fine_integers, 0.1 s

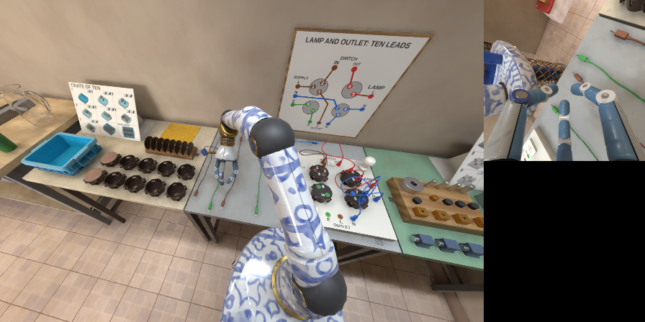R 348 313 134, -66 -1 -75, 75 0 -66, 24, tips 0 -20 147, 17 10 147, -17 10 147. Base. Head 12 52. Camera 14 166 716, 61 12 -78, 20 -98 0
34828,31348,13412,-18031,-18021,6973,2408,0,-2000,14676,1710,1038,14704,-1729,1029,14683,0,0,0,2023,9003

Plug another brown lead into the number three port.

34916,31000,10384,-18302,-17662,6841,2387,0,-2054,14710,1757,1045,14645,-1768,1071,14701,0,6,0,2021,9003
